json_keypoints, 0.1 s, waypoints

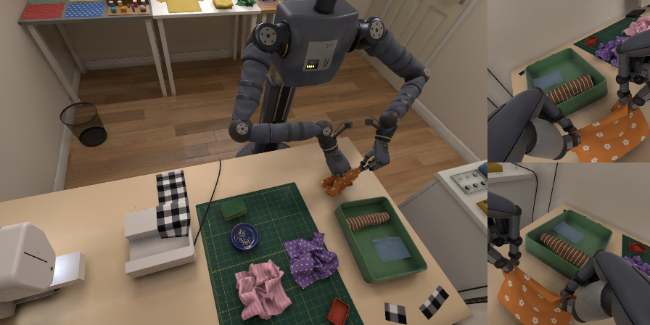R 477 36 867, 4 35 -93, 99 11 9, 0, tips 11 37 125, 17 50 125, 6 45 62, -10 43 56, -22 42 51. L 480 143 867, 2 -35 -94, -98 17 -9, 0, tips 17 -38 125, 17 -50 125, 6 -45 63, -10 -43 56, -22 -42 51. Base. Camera 874 -573 1677, -54 23 -81, 28 96 8
{"right": {"points": [471.4, -6.0, 978.9, 466.8, 35.2, 865.9, 486.6, 37.3, 867.6], "thumb": [11.1, 37.0, 125.1], "index": [17.0, 50.1, 125.2], "middle": [6.3, 44.8, 62.3], "ring": [-10.0, 43.1, 55.9], "little": [-21.6, 42.1, 51.1]}, "left": {"points": [477.7, 184.9, 979.5, 470.6, 144.2, 866.4, 490.2, 140.8, 868.1], "thumb": [17.0, -38.2, 124.9], "index": [16.7, -50.5, 125.4], "middle": [6.4, -44.9, 62.7], "ring": [-10.2, -43.2, 56.1], "little": [-21.7, -41.6, 51.1]}, "base": [0.0, 0.0, 0.000]}

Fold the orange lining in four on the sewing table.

{"right": {"points": [452.4, -6.1, 957.4, 448.4, 35.5, 844.5, 468.2, 37.7, 846.3], "thumb": [16.2, 53.3, 119.8], "index": [19.0, 37.0, 120.4], "middle": [6.3, 44.1, 63.2], "ring": [-10.1, 43.2, 55.4], "little": [-21.9, 42.0, 51.6]}, "left": {"points": [457.8, 185.8, 957.9, 451.5, 145.1, 844.8, 471.2, 141.7, 846.7], "thumb": [17.9, -63.2, 114.3], "index": [21.8, -25.9, 113.1], "middle": [6.4, -44.7, 62.9], "ring": [-10.7, -42.4, 55.8], "little": [-21.2, -40.7, 51.2]}, "base": [-0.1, 0.0, 0.001]}
